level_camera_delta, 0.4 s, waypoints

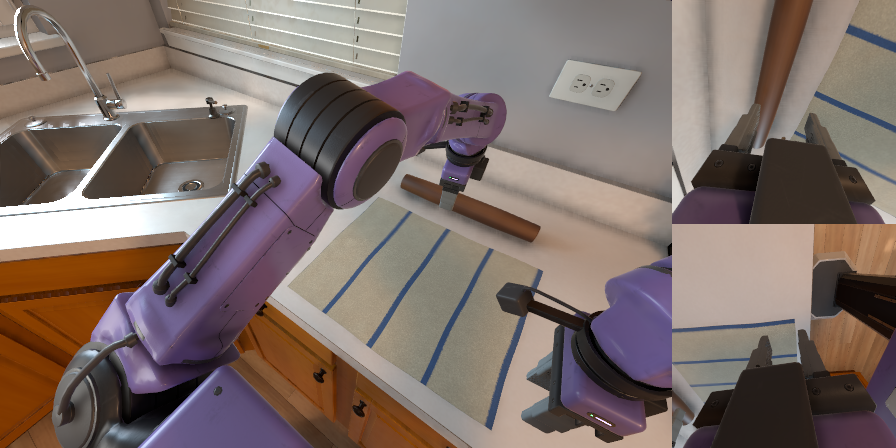R 245 395 96, 0 100 0, -52 0 -86, 40. L 263 420 517, 17 95 27, -46 31 -83, 66. Base. Camera 509, 0 71 70, 100 0 0

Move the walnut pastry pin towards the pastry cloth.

R509509498500512499500 L535506506504511500500 B500500500
